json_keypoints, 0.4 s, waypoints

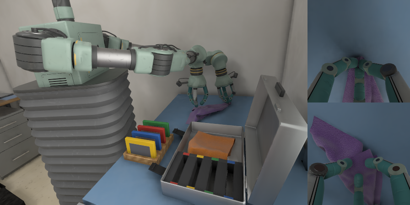R 522 169 861, 0 0 -100, 28 96 0, 27, tips 0 -22 146, 19 11 146, -19 11 147. L 700 278 823, 23 -8 -97, 83 -50 24, 0, tips 0 7 146, 9 -4 147, -6 -2 147. Base. Camera 444 -685 1204, -16 92 -35, 99 13 -11
{"right": {"points": [521.9, 169.1, 980.6, 515.2, 146.4, 860.6, 528.5, 191.9, 860.6], "thumb": [0.0, -21.9, 146.3], "index": [18.7, 10.7, 146.3], "middle": [-18.9, 10.7, 146.8]}, "left": {"points": [672.2, 287.0, 939.3, 708.2, 272.8, 825.3, 691.4, 282.9, 820.5], "thumb": [0.0, 7.4, 145.8], "index": [9.4, -4.2, 146.6], "middle": [-6.4, -1.8, 146.9]}, "base": [0.0, 0.0, 0.000]}

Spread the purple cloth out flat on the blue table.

{"right": {"points": [527.2, 171.5, 943.0, 521.0, 148.5, 823.0, 533.0, 194.4, 822.9], "thumb": [0.0, -22.0, 146.3], "index": [18.8, 10.7, 146.2], "middle": [-18.6, 11.4, 145.9]}, "left": {"points": [672.3, 287.0, 939.2, 708.2, 272.9, 825.1, 691.6, 282.9, 820.4], "thumb": [0.0, -2.3, 140.3], "index": [-4.7, 2.4, 138.4], "middle": [9.1, 5.2, 137.1]}}
